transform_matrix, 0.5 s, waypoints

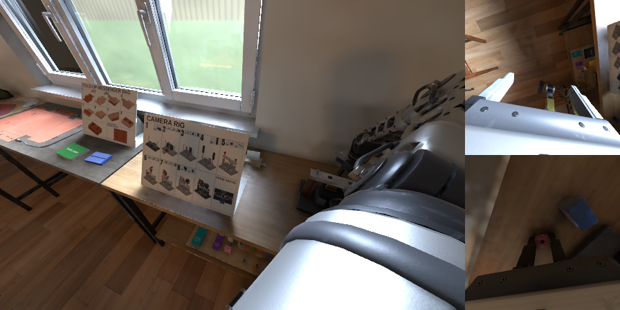R 132 -701 17, 0 0 -100, -96 28 1, 27. L 392 281 337, 15 0 -99, 0 -100 0, 110. Base. Head -40 41. Camera 104 -54 538, 58 -48 -66, -64 -76 0
right matrix: -0.276 -0.961 -0.005 0.132 -0.961 0.276 0.005 -0.701 -0.003 0.006 -1.000 0.017; gripper: 0.027
left matrix: 0.989 -0.001 0.148 0.392 -0.001 -1.000 -0.003 0.281 0.148 0.003 -0.989 0.337; gripper: 0.110
base: 0.000 0.000 0.000
head: -0.700 0.720

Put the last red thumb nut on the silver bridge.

right matrix: 0.294 -0.956 -0.002 0.132 -0.956 -0.294 0.006 -0.701 -0.006 0.000 -1.000 0.169; gripper: 0.024
